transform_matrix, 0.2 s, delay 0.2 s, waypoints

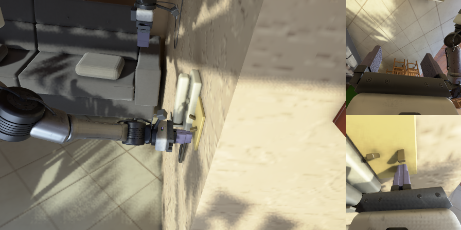R 789 -252 1222, 100 0 0, 0 -100 0, 0. L 621 21 1432, 0 0 -100, 0 -100 0, 94. Camera 654 -859 1773, 10 79 -61, 99 -3 12
right matrix: 0.003 0.001 1.000 0.789 0.000 -1.000 0.001 -0.252 1.000 0.000 -0.003 1.222; gripper: 0.000
left matrix: 1.000 0.001 0.000 0.621 0.001 -1.000 -0.001 0.021 0.000 0.001 -1.000 1.432; gripper: 0.094

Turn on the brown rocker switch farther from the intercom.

right matrix: 0.003 0.002 1.000 0.789 -0.001 -1.000 0.002 -0.255 1.000 -0.001 -0.003 1.234
left matrix: 1.000 0.001 0.000 0.621 0.001 -1.000 0.000 0.022 0.000 0.000 -1.000 1.432
